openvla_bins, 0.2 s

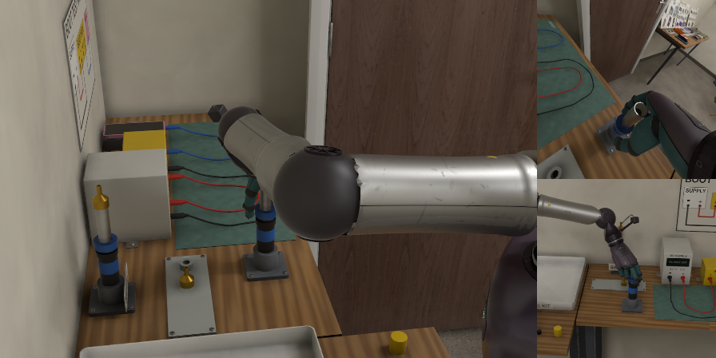R -8 53 1247, -24 77 59, 79 -21 58, 46, tips 15 17 125, 24 77 125, 6 78 126, -10 40 65, -22 39 60. Camera 779, 1 -88 -48

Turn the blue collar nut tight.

129 127 129 129 74 97 120 128 128 128 128 128 128 128 128 128 128 128 128 128 128 128
